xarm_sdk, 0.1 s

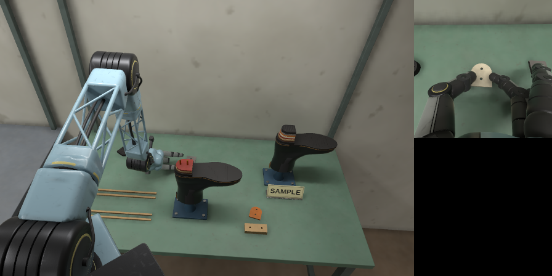R 661 -504 28, 49 -51 -70, -71 -71 2, 27, tips 0 -26 176, 30 108 170, 0 24 179, -30 112 167. Base. Camera -291 -71 1151, 58 -44 -69, -57 -82 4
arm.set_servo_cartesian([660.6, -504.5, 27.8, 178.4, -45.5, -43.9])
arm.set_gripper_position(149)
arm.move_thumb(0.0, -26.4, 176.0)
arm.move_index(30.3, 107.9, 170.1)
arm.move_middle(0.0, 23.5, 178.8)
arm.move_ring(-30.3, 112.1, 167.2)
base.move(0.0, 0.0, 0.0)

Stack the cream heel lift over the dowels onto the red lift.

arm.set_servo_cartesian([662.5, -503.1, 28.0, 180.3, -45.7, -45.0])
arm.set_gripper_position(65)
arm.move_thumb(0.0, -7.3, 168.3)
arm.move_index(30.3, 104.7, 171.4)
arm.move_middle(0.0, -6.3, 164.9)
arm.move_ring(-30.3, 108.8, 169.1)
base.move(0.2, 0.0, 0.0)
